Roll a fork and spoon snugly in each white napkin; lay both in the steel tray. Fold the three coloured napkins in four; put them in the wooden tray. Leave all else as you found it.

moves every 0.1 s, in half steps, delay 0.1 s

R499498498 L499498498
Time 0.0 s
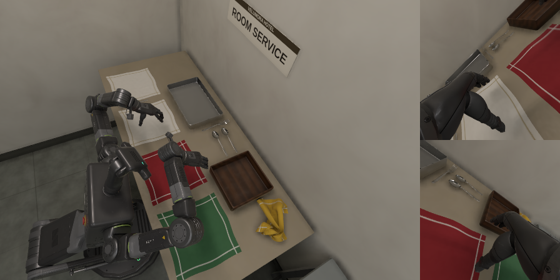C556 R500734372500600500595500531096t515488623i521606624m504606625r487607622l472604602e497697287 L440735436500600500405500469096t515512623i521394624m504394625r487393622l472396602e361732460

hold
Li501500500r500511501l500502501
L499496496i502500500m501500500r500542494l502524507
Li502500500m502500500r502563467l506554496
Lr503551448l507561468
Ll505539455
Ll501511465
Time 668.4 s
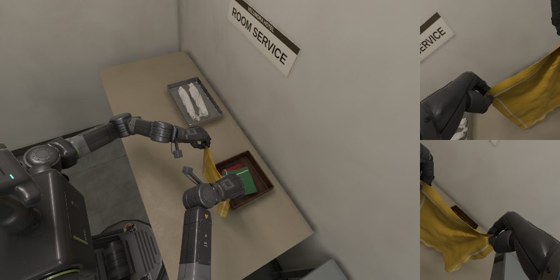C556 R535684322523597511578475557000t509551619i518553624m503556626r488549622l473552610e497641223 L511692371531595504413530462000t514450620i518443626m504448624r487450622l472448609e420696400

R497514503 L497480505513512511500
R496510501 L499484502510510508500
R498506501 L499486502506508507500
R498502501 L498492501503504503500
hold
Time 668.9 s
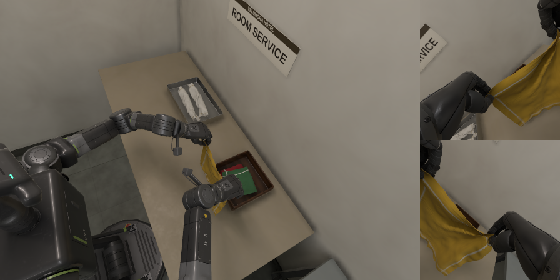C556 R535687323523597511578475557000t509551619i518553624m503556626r488549622l473552610e498643224 L511688373523597511407525474000t514450620i518442626m504448624r487450622l472448609e422689400

hold
hold
hold
hold
hold
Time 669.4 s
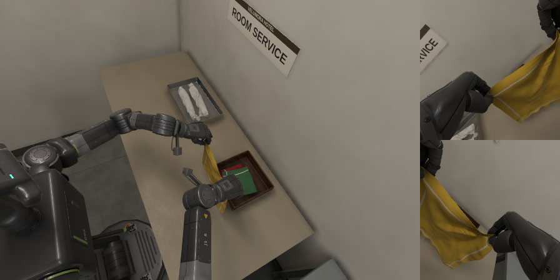C556 R535688323523597511578475557000t509551619i518553624m503556626r488549622l473552610e498643224 L511688373524597511407526474000t514449620i518442626m504448624r487450622l472448609e422689400

hold
hold
hold
hold
hold
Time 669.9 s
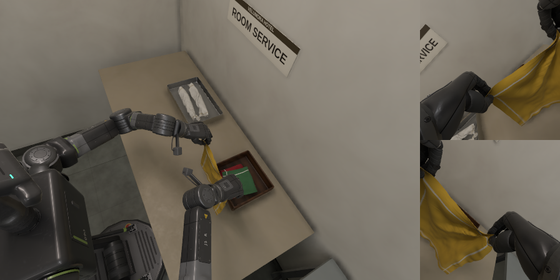C556 R535687323523597511578475557000t509551619i518553624m503556626r488549622l473552610e498643224 L511688373524597511407526474000t514449620i518442626m504448624r487450622l472448609e422689400

hold
hold
hold
hold
hold
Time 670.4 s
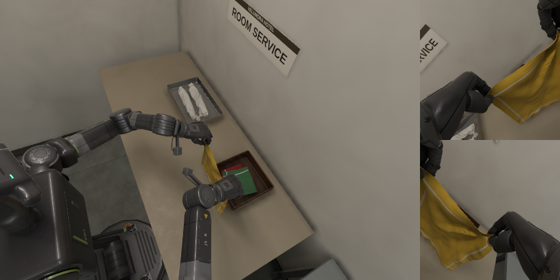C556 R535687323523597511578475557000t509551619i518553624m503556626r488549622l473552610e498643224 L511688373524597511407526474000t514449620i518442626m504448624r487450622l472448609e422689400

hold
hold
hold
hold
hold
hold
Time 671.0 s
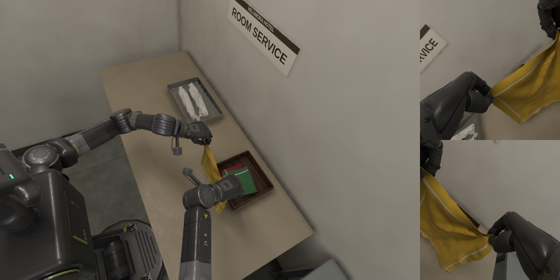C556 R535687323523597511578475557000t509551619i518553624m503556626r488549622l473552610e498643224 L511688373524597511407526474000t514449620i518442626m504448624r487450622l472448609e422689400

hold
hold
hold
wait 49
R505506503500498500500 L505506503501500502500
R514516505 L512516507
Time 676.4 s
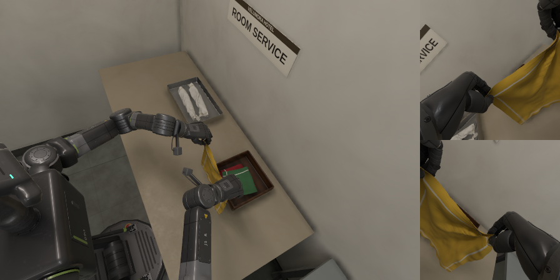C556 R535688323523597511578475557000t509551619i518553624m503556626r488549622l473552610e498643224 L511688373524597511407526474000t514449620i518442626m504448624r487450622l472448609e422689400

R516530506 L515528508
R514538506 L512538507
R502550501e507522504 L502550501
R490556494e506522500 L489558497
R480556487e506526492 L477556492
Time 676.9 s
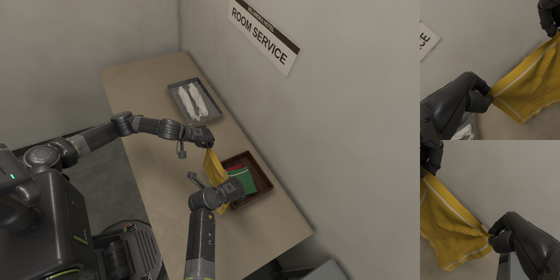C556 R538698324523597511578475558000t509551619i518553624m503556626r488549622l473552610e500647226 L514698374523597511407525474000t514449620i518442626m504448624r487450622l472448609e421693399

R473550487e506524490 L472550487
R466550482499500498500e504522493 L467548484501500498500
R462546481 L464546481
R457546479501500498500 L457546479
R454540477 L452540478502500499500
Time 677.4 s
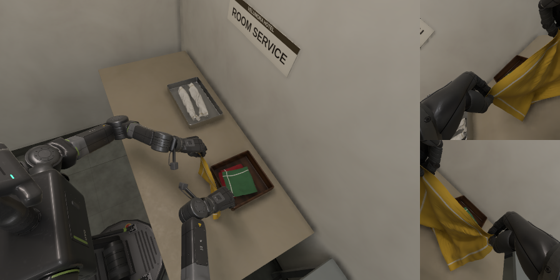C556 R531712321524596511577474558000t509551619i518553624m503556626r488549622l473552610e501653223 L506712371524596512407526474000t514449620i518442626m504448624r487450622l472448609e413702401

R449540474501500498500 L450540476501500498500
R448538475 L449538474501500498500
R448540475501500498500e501522489 L447540473501500498500e462522506
R449540474501500498500e500520494 L448540475501500498500
R450540476501500498500 L450540476501500498500
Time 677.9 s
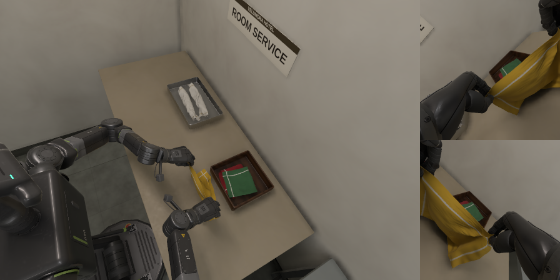C556 R518722314527595513577471557000t509551619i518553624m503556626r488549622l473552610e502660219 L493723364526596513408529474000t514449620i518442626m504448624r487450622l472448609e404710402

R450542476501500498500 L452542476501500498500
R454544475501500496500 L454542477501500498500
R456544477501500496500 L454544477503500497500
R457544479501500496500e502534508 L456544477503502495500
R455544479501500496500e502538508 L456544477503502495500
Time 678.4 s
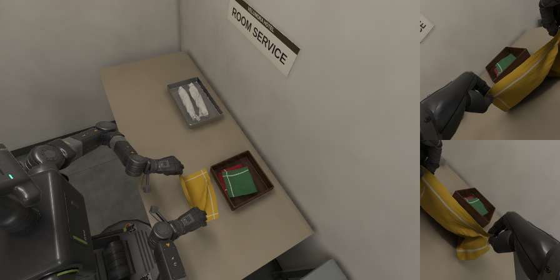C556 R506734308530594515576467557000t509551619i518553624m503556626r488549622l473552610e502669218 L481734358529594515409532475000t514450620i518442626m504448624r487450622l472448609e394716402

R455542479503500495500e500542508 L455544479503500495500
R454544477e500542506 L455544479
R454544477501500498500e498542509 L455542479501500498500
R454540477501500496500e498544509 L454540477501500498500
R454536477e498542509 L454538475
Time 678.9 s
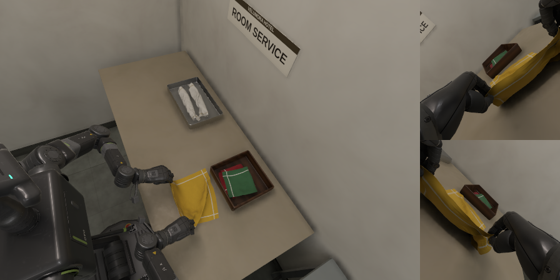C556 R494746303533593516575464556000t509551619i518553624m503556626r488549622l473552610e502680220 L470746353533593516410536475000t514450620i518442626m504448624r487450622l472448609e383722400

R452536476 L454536475
R457528479e489548499 L457528479m501506497
R462522481e486550487 L462522481l500501500
R471516485 L471516485
R480512489 L478510489
